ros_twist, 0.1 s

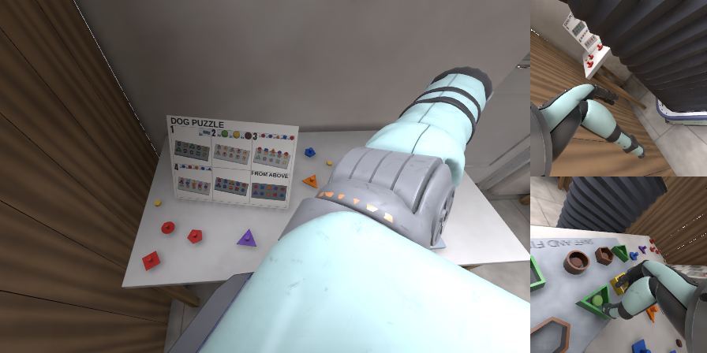R -40 -597 841, 0 0 -100, 50 87 0, 22, tips 13 15 104, 13 64 105, 5 36 62. L 67 330 814, 0 0 -100, -62 79 0, 81, tips 13 10 103, 18 -89 104, 3 -90 105. Base. Head -55 52. Camera 48 -63 1474, 33 -50 -80, -82 -57 2

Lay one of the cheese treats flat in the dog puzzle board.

right_twist: {linear: {x: 0.039, y: 0.024, z: 0.045}, angular: {x: 0.00, y: 0.00, z: -0.13}}
right_gripper: {position: 0.023}
right_thumb: {thumb_x: -0.004, thumb_y: -0.011, thumb_z: -0.001}
right_index: {index_x: 0.001, index_y: 0.011, index_z: -0.001}
right_middle: {middle_x: 0.000, middle_y: 0.000, middle_z: 0.000}
left_twist: {linear: {x: 0.000, y: 0.000, z: 0.000}, angular: {x: 0.00, y: 0.00, z: 0.00}}
left_gripper: {position: 0.081}
left_thumb: {thumb_x: 0.000, thumb_y: 0.000, thumb_z: 0.000}
left_index: {index_x: 0.000, index_y: 0.000, index_z: 0.000}
left_middle: {middle_x: 0.000, middle_y: 0.000, middle_z: 0.000}
cmd_vel: {linear: {x: 0.000, y: 0.000}, angular: {z: 0.00}}
head: {pan: 0.00, tilt: 0.00}
